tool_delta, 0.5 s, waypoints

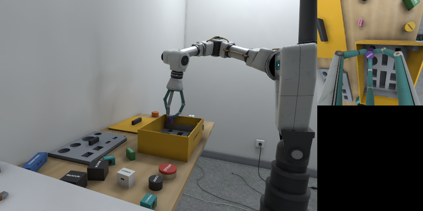R 67 243 969, -10 99 13, 60 16 -78, 23, tips 0 -18 199, 15 9 199, -16 9 199. Base. Camera 343, 0 19 98, 100 -2 0

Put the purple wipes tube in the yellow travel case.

R499509556500500500485t500510497i487493495m514491495
